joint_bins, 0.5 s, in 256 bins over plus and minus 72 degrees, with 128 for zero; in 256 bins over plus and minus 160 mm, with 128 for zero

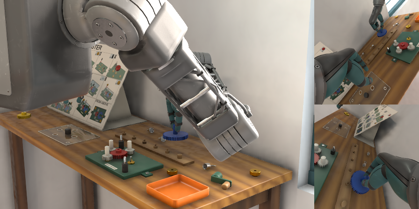R joints 38 17 -44 88 44 -69 -11, 572 -11 881, 1 -1 -100, 60 80 0, 1, tips 15 34 124, 17 57 125, 6 44 67, -10 42 58. L joints 87 81 -104 119 83 -38 -3, 472 299 943, 0 0 -100, -76 65 0, 12, tips 15 -28 124, 15 -66 126, 7 -43 74, -10 -40 66. Torso joints 370. Base. Camera -546 -700 1278, 80 54 -24, 56 -83 -1

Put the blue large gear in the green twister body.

114 136 121 163 115 119 151 0 128 128 128 128 128 128 128 128 127 128 128 128 128 128 128 128 128 128 128 32 128 128 128 128 128 128 128 128 128 128 128 128 128 128 128 128
